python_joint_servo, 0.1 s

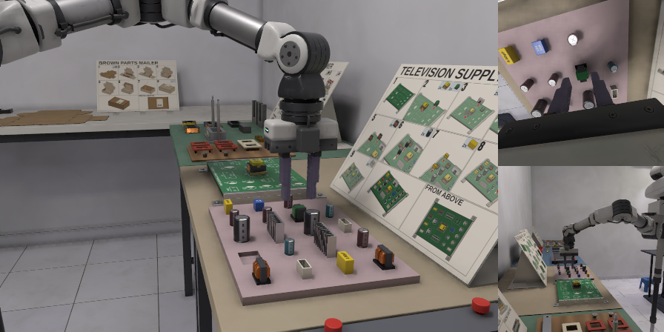R joints -52 108 107 101 74 70 -145, 749 44 60, 0 0 -100, 98 21 0, 34. Torso joints 613. Base. Camera 659 -623 279, 1 97 -25, 100 -1 0
arm.servo_j([-0.915, 1.893, 1.875, 1.763, 1.291, 1.226, -2.527])
arm.gripper.move(0.034)
torso.move(0.613)
base.move(0.000, 0.000, 0.000)

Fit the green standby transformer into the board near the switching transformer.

arm.servo_j([-0.909, 1.886, 1.881, 1.758, 1.297, 1.222, -2.528])
